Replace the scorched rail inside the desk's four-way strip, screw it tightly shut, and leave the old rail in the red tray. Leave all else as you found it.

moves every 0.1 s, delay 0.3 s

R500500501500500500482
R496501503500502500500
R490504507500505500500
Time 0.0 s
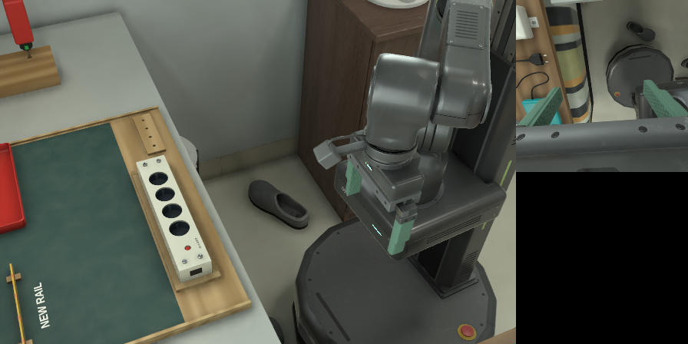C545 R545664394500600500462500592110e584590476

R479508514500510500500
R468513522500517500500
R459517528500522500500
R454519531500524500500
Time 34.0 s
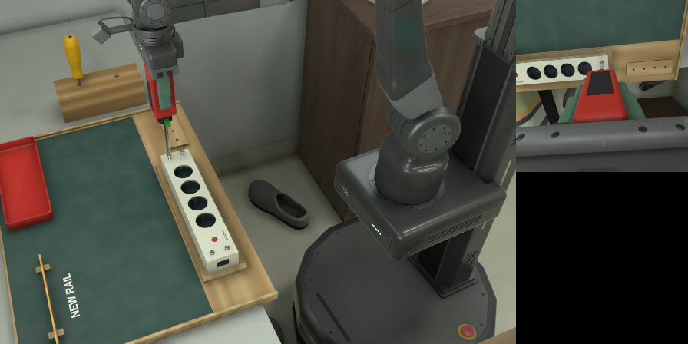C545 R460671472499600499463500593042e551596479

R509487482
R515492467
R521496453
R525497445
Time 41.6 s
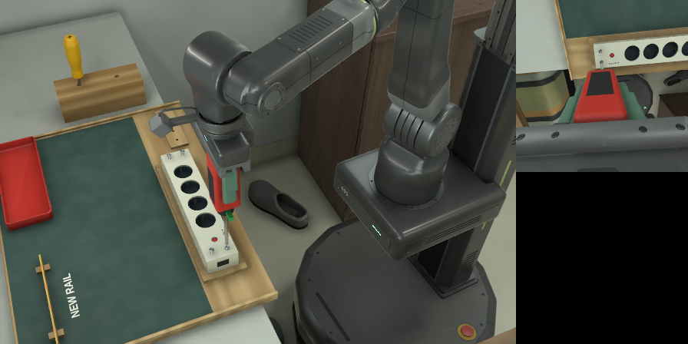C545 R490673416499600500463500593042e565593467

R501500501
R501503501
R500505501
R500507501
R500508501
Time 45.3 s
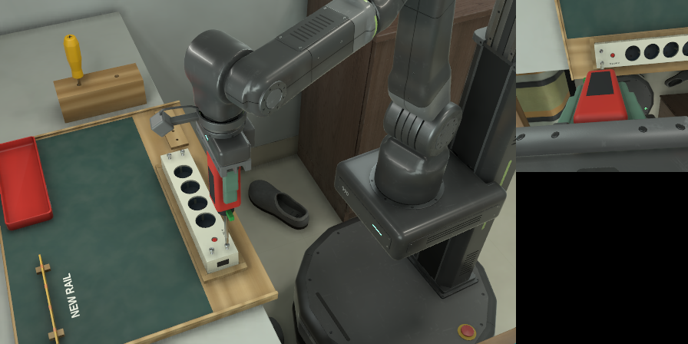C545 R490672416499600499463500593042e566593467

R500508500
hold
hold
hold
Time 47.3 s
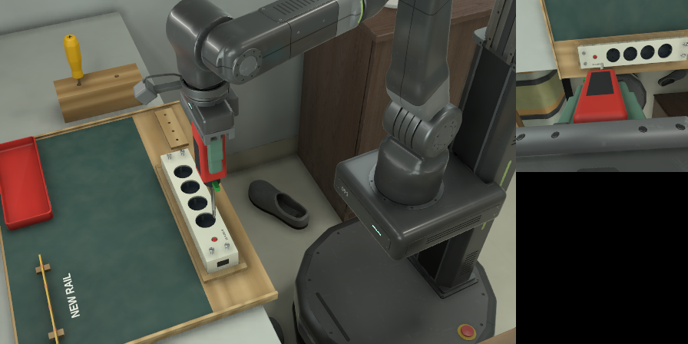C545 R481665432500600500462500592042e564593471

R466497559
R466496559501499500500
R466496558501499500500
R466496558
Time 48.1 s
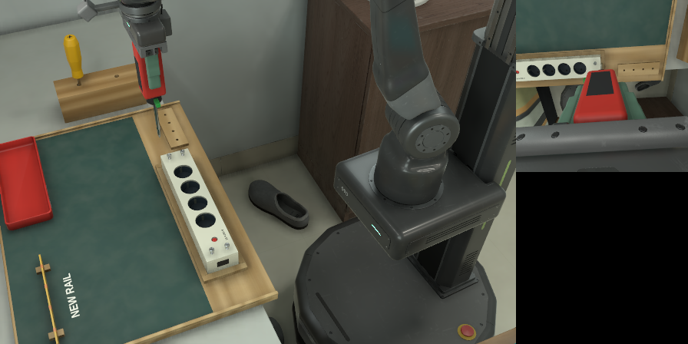C545 R452663483499600499459501591042e544598481

R466496558
R468498558
R470501558500499501500
R475504555
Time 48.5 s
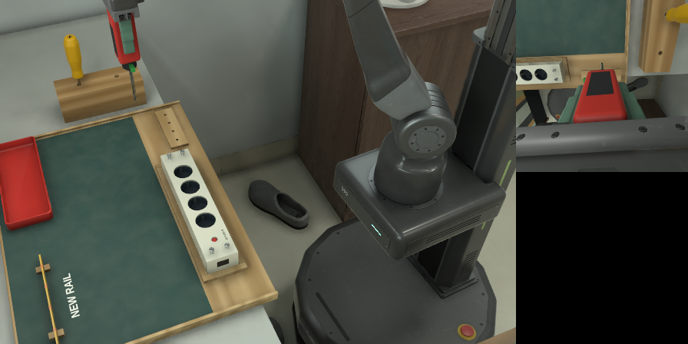C545 R438662505500600499458501591042e532604487

R480506548
R488509530
R495511514
R500506504
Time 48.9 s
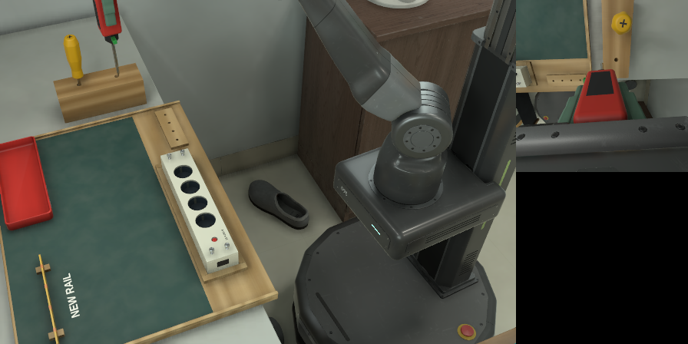C545 R426663530499600499457501590042e515617499

R501501500
hold
hold
hold
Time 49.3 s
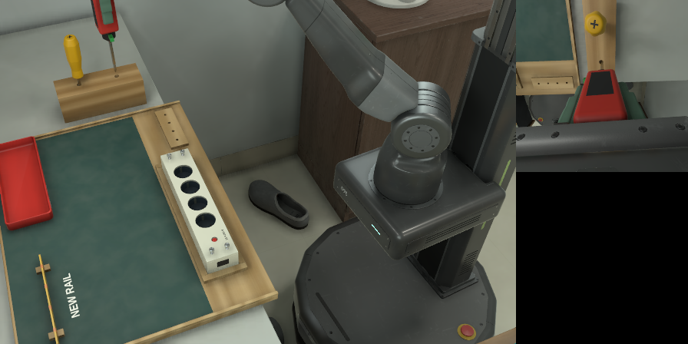C545 R423667537499600499457500590042e509623503

hold
R502498499
R503498498
hold
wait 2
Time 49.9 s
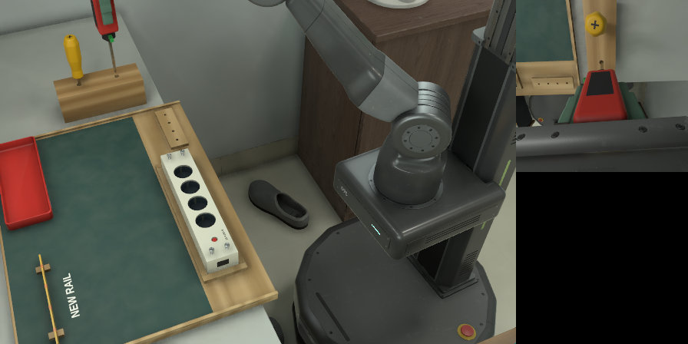C545 R423667536499600499457500591042e509623503

R501506500
R502514500
R502521500
R502524499
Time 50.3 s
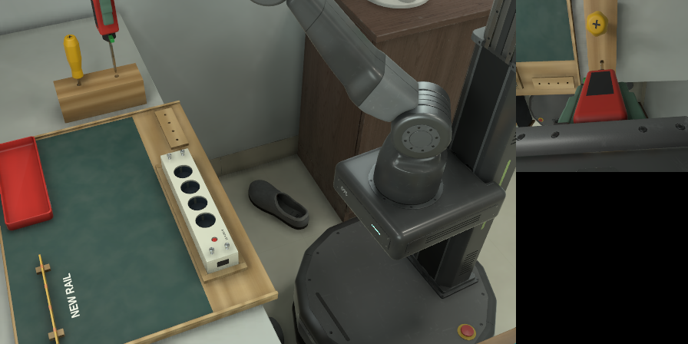C545 R424669536499600499457500590042e510623503

R502523499
R502520499
R501516500
R501514500500500500536
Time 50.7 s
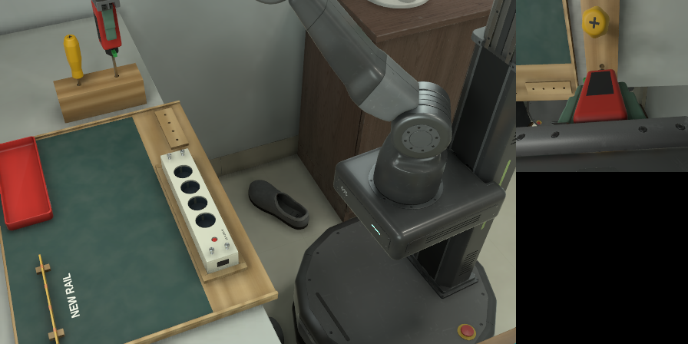C545 R424679536499600499457500591042e511622503

R502507500
hold
hold
hold
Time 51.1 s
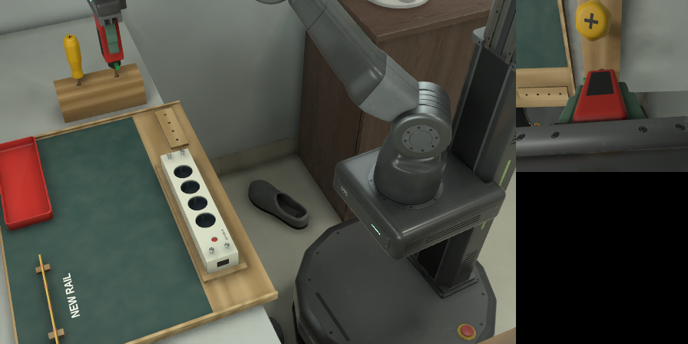C545 R424686536499600499457500590042e511622503

R501499499
hold
hold
hold
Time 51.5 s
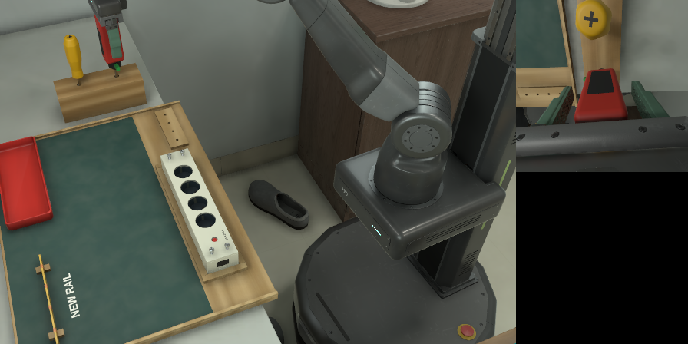C545 R424685536499600499457500591078e511622503

R501491500
R501479500
R501461500
R502449498
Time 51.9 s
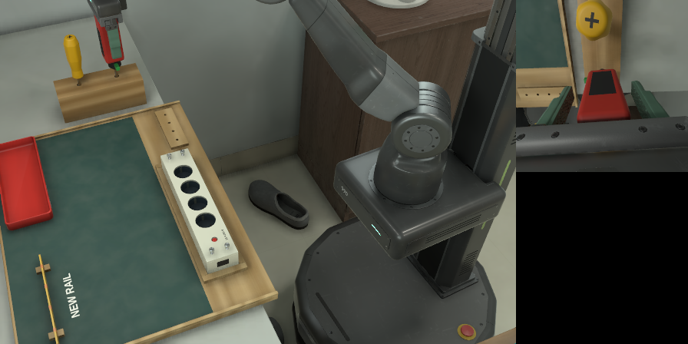C545 R424685536499600499457500590078e511622503

R506449493
R511459484501501500460
R519477469501502500460
R527495455500503500460
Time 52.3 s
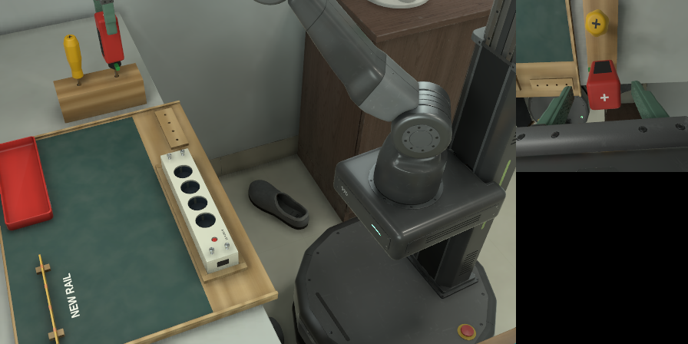C545 R424665535499600499458500591078e511622502

R532509448
R532517447500502499500
R531526448500502499460
R529533451
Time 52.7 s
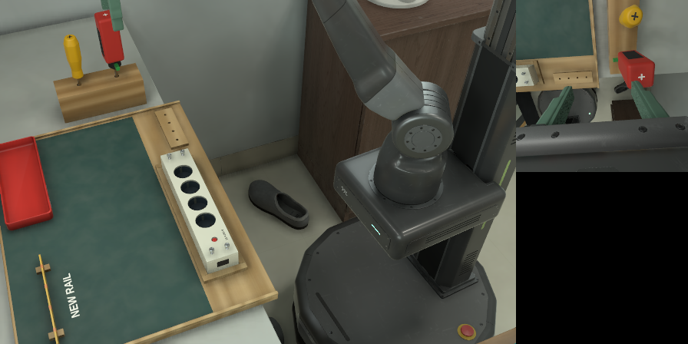C545 R434662518499600500461499592060e524609493

R528538454
R527541456
R526543457
R526543458
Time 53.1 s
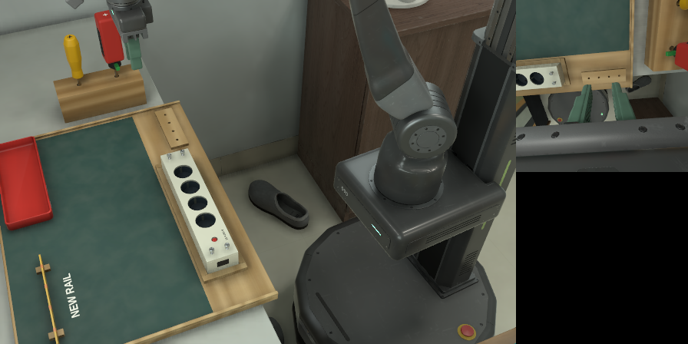C545 R445674498500600501462499593020e535602487

R524541462
R520537468
R513529480
R506522492
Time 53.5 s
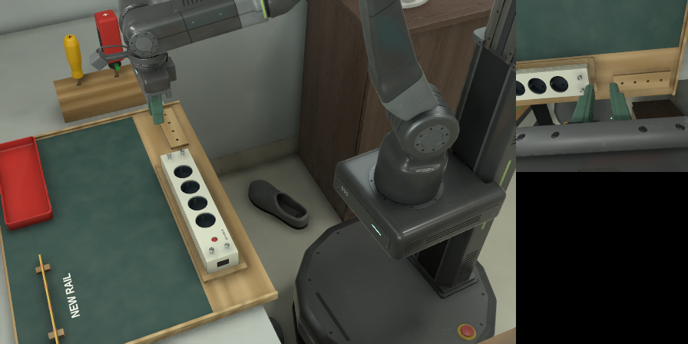C545 R456693480500600501462499593020e541599480

R502516498
R501512500
R501507500
R501502501500500500480
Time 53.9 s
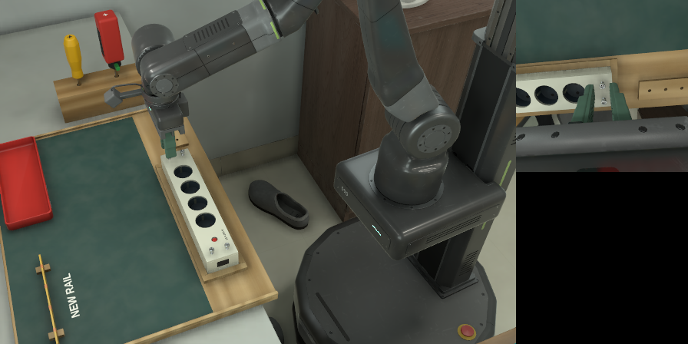C545 R460706472500600500462500593020e540600476

hold
hold
hold
hold
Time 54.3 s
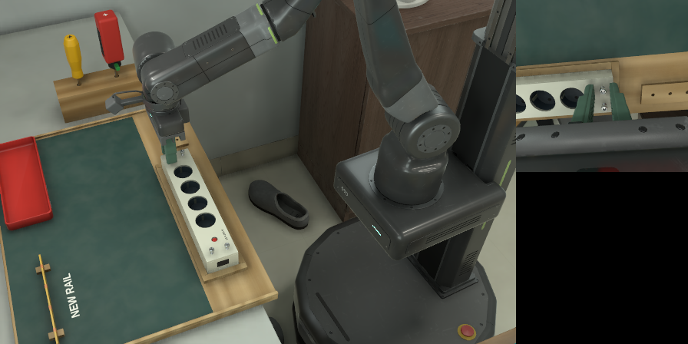C545 R460708472500600500462500593020e539601476

hold
R501498500
R501494500
R501489500
R501486500
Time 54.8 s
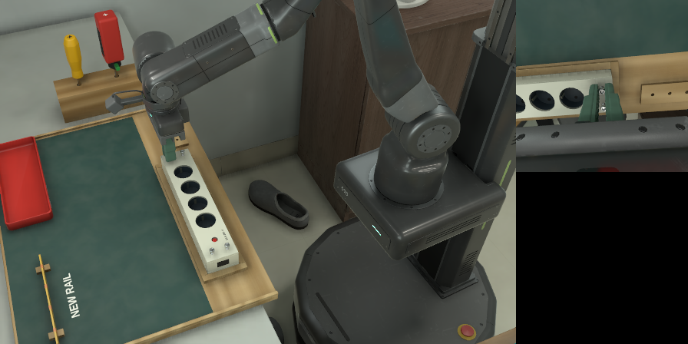C545 R460708472500600500462500593008e539601476

R501487500
R501492500
hold
hold
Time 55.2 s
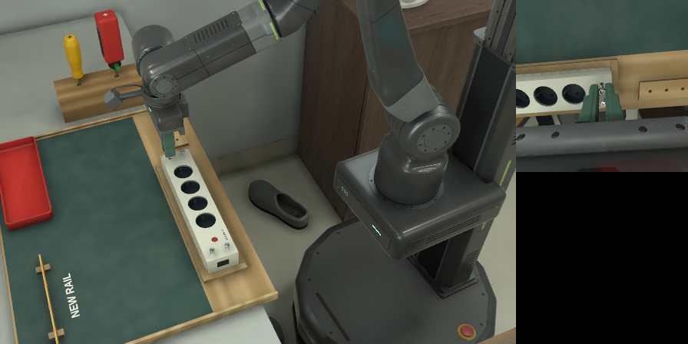C545 R460703472500600500462500593008e541600476

hold
hold
hold
R501500501
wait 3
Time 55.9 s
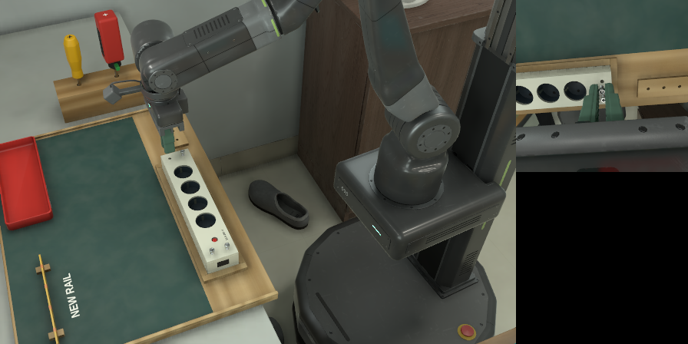C545 R460702472500600500462500593008e541600476

R503499507
R504499516
R505499530
R504501542
R497505551
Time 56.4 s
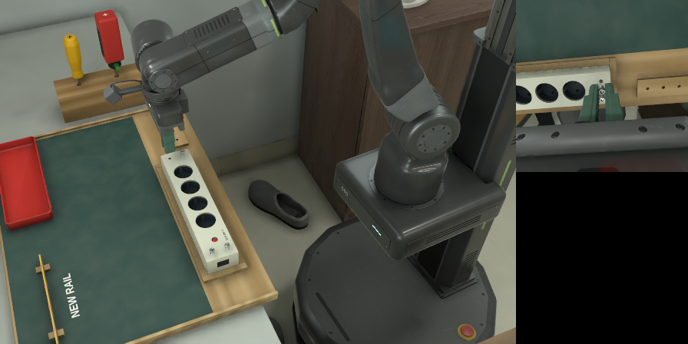C545 R460702475500600500462500593008e542599478

R488508555
R483510555
R482510552
R485513543
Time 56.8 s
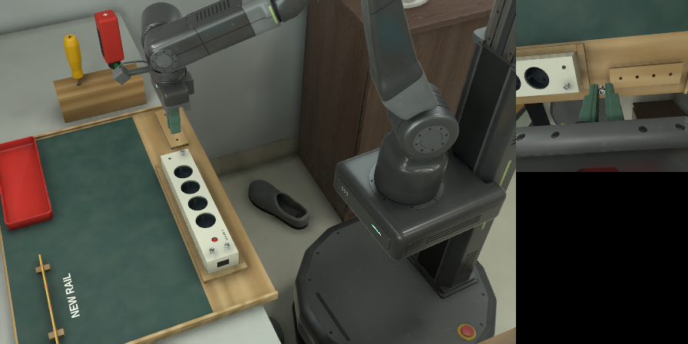C545 R460704493500600500462500593008e539600485

R490515532
R495516517
R499514506
R501508500
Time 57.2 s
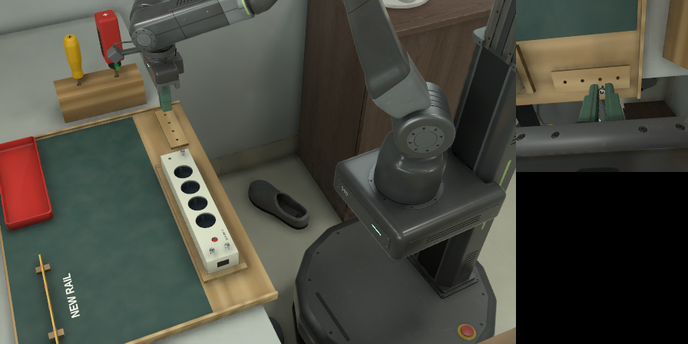C545 R453708513500600500462500593008e531604491

R501502499
hold
hold
hold
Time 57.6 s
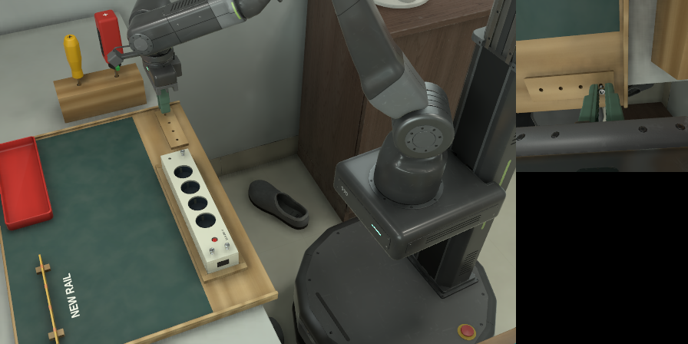C545 R452714517500600500462500593008e527607494

hold
hold
R502498499
hold
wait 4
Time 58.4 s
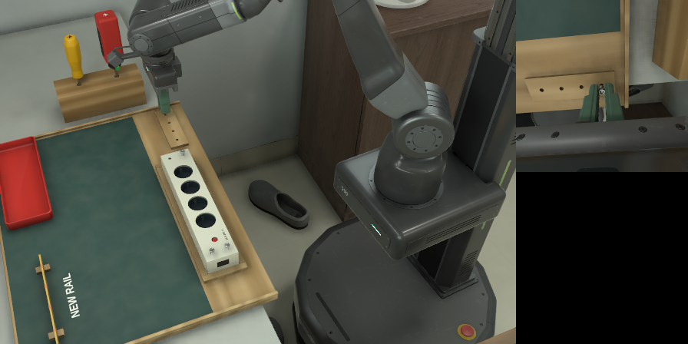C545 R452714517500600500462500593008e528607493

R502500500
R502501500
R501502499
R501502499
R501502500
R501502500
R501502500
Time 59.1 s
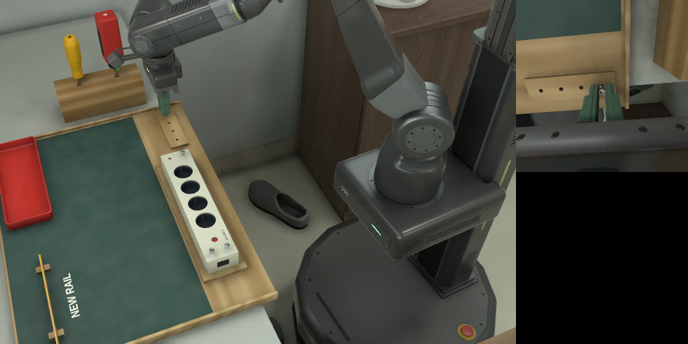C545 R452715517500600500462500593008e527607493

R502502499
hold
R501500500
hold
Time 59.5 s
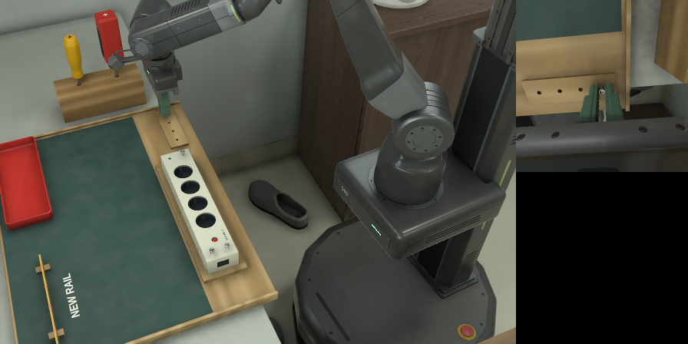C545 R452717517500600500462500593008e527608494

hold
hold
R501499499500500500511
hold
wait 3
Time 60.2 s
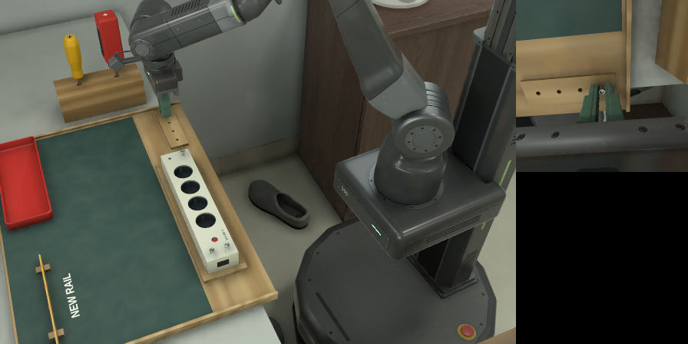C545 R452717517500600500462500593008e526608494

hold
R501494500
R501487500
R504481494
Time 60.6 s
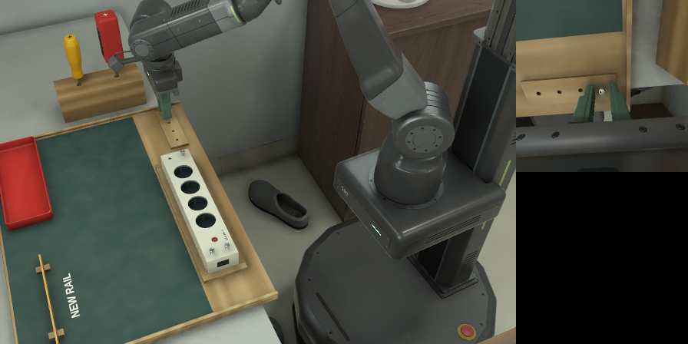C545 R452717517500600500462500593019e526608494

R507476484
R512476471
R517482456
R521487447
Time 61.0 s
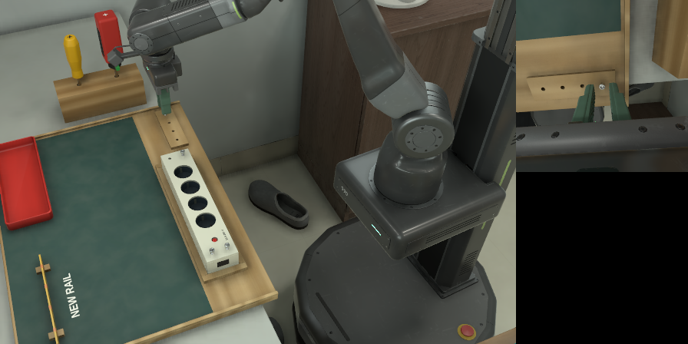C545 R453711515500600500462500593019e531605492

R522488443
R520489446
R517491451
R513496462
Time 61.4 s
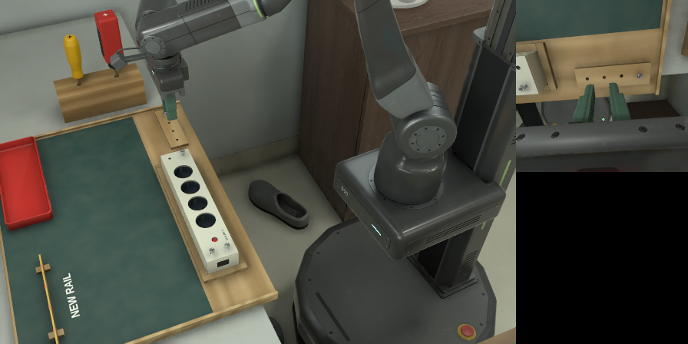C545 R459705499500600501462500593019e538600486

R508504476
R504510489
R502512497499500500500
R501510500
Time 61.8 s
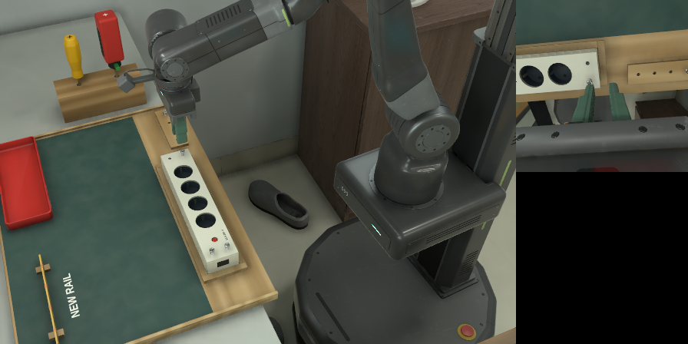C545 R466701477500600501462499593019e546597478

R501509500
R501506500
R501503500
R501500500500500500481
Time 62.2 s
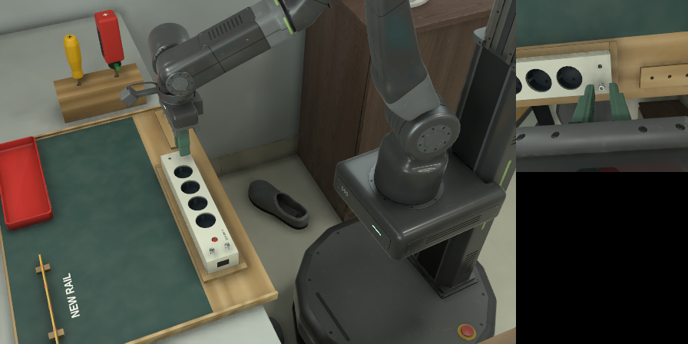C545 R466706475500600500462500593019e544598477

hold
hold
hold
hold
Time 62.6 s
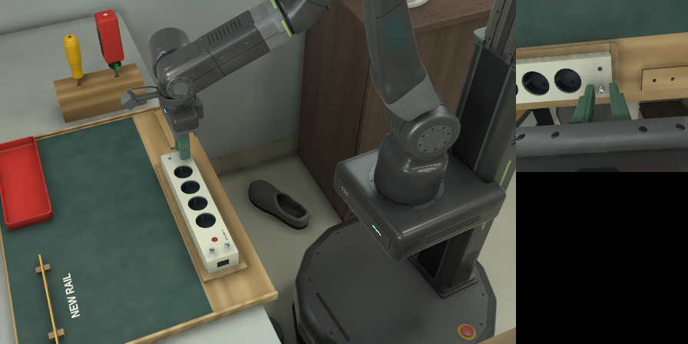C545 R466708475500600500462500593019e544598477

hold
R501496501
R501491500
R501488500
R500487500
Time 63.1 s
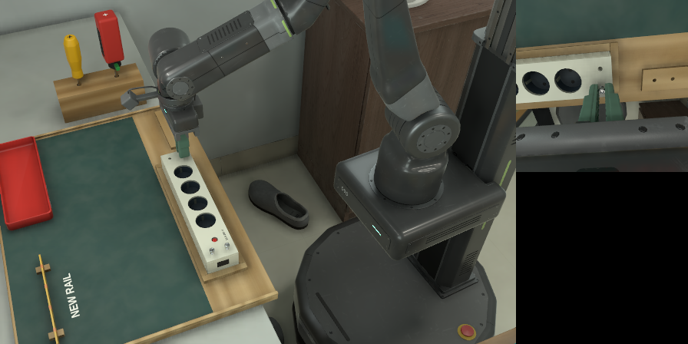C545 R466708475500600500462500593008e544598477

R500489500
hold
hold
hold
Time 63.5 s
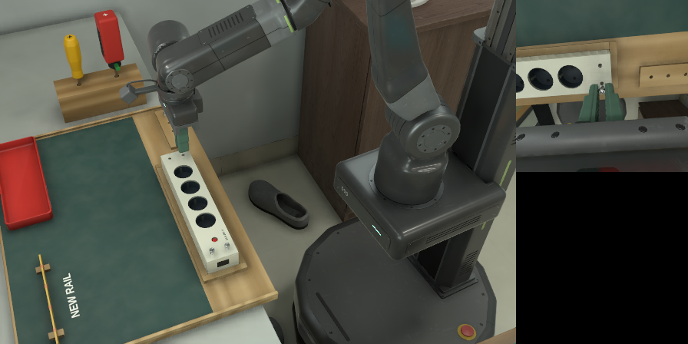C545 R466703475500600500462500593008e546597478

hold
hold
R501500501
hold
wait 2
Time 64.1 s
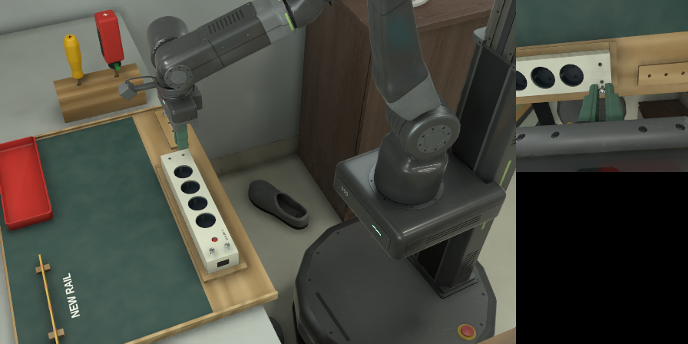C545 R466702475500600500462500593008e546597478

R499499507
R496499517
R491501532
R486504544
R483508553
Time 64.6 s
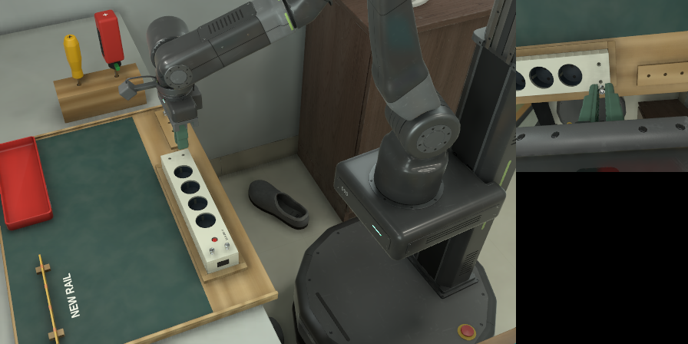C545 R466702477500600500462500593008e546598479

R483512554
R485515547
R488517536
R494517520
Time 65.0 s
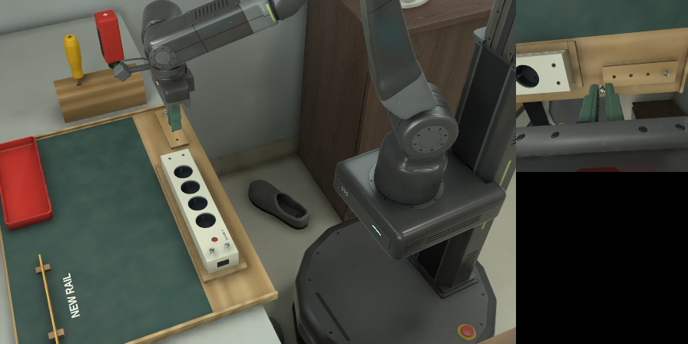C545 R459705497500600499462501593008e537601486

R498515507
R501509500
hold
hold
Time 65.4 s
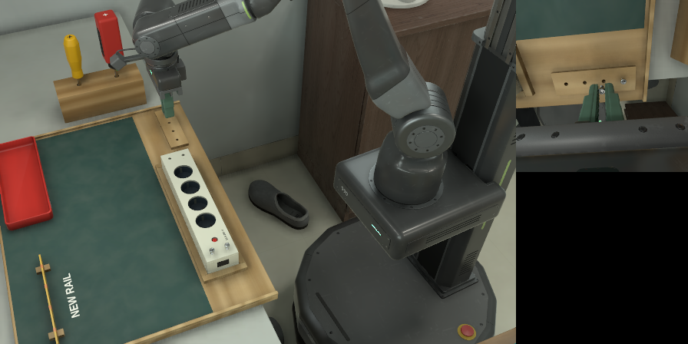C545 R455713510500600500462501593008e530605491

R501499500
hold
R501500500
hold
R501501499
R501501499
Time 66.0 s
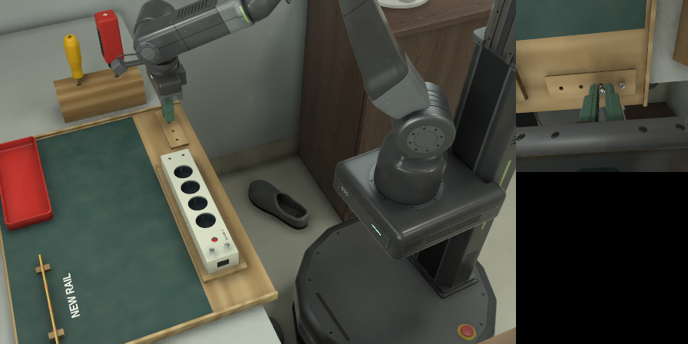C545 R455714510500600500462500593008e530605491

R501502500
R501502500
R501502500
R501502499
